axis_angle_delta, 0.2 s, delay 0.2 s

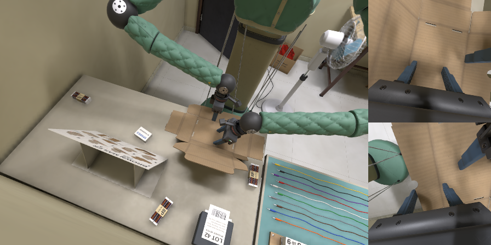R 496 -28 830, 5 1 -100, 99 15 5, 64. L 610 32 818, 7 -47 -88, -99 -14 0, 63. Base. Camera 1101 50 1641, -50 -20 -84, -45 89 5

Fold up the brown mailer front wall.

right position: 2.2 0.2 3.6; rotation: 0.89 -0.45 0.02 6.5; gripper: 4.9
left position: 0.1 -0.1 -0.9; rotation: 1.00 -0.09 -0.01 0.3; gripper: 6.4
base: 0.0 0.0 0.0
